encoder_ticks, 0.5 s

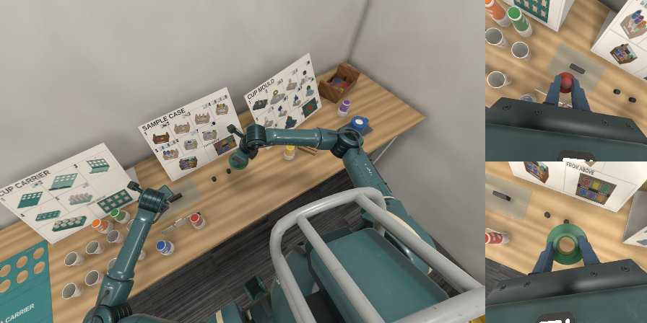R joints 83 27 -76 91 -109 80 29, 561 -53 183, 36 22 -91, 54 -84 1, 45. L joints 81 54 -74 102 -119 85 61, 557 292 180, 46 12 -88, 26 -97 0, 21. Torso joints 368. Base. Camera 111 115 936, 48 -20 -85, -50 -86 -8
2998,2352,1186,3081,813,2959,2383,45,2966,2666,1203,3213,699,3020,2742,21,368,0,0,2048

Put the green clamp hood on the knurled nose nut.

2997,2354,1187,3082,813,2958,2383,35,2966,2666,1203,3214,699,3021,2743,1,368,4,-23,2030
